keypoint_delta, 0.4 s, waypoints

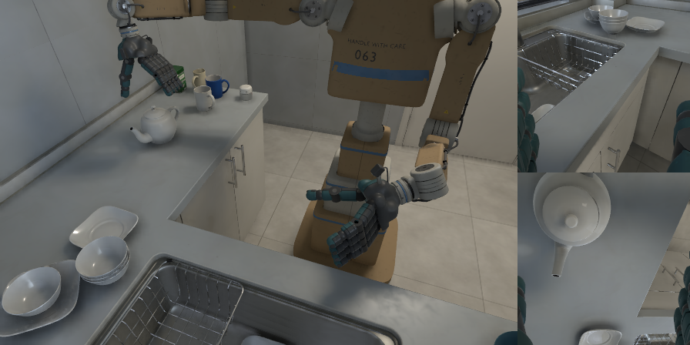R -412 495 1090, 13 98 -16, 97 -16 -18, 156, tips 0 -102 177, 43 99 180, 14 99 180, -14 99 180, -43 99 180. L 148 619 556, -94 30 -17, -18 -1 98, 156, tips 0 97 180, 43 -93 183, 14 -93 183, -14 -93 183, -43 -93 183. Camera 738, -2 63 77, 100 4 0

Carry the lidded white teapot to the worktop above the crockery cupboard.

done
